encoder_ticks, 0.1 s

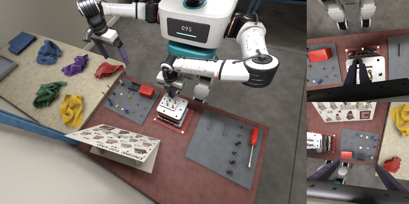R joints 114 59 -81 108 -68 114 -125, 383 -285 358, 0 0 -100, 0 -100 0, 128. L joints 104 16 -103 109 100 -78 93, 365 15 165, 0 0 -100, -4 100 0, 9. Torso joints 380. Base. Camera 724 209 866, -35 -34 -88, -47 87 -15
3346,2719,1127,3275,1279,3340,621,128,3232,2231,882,3285,3188,1163,3101,9,380,0,0,2048

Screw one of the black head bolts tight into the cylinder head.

3346,2719,1127,3275,1279,3340,622,128,3211,2236,901,3285,3173,1144,2768,0,380,0,0,2048
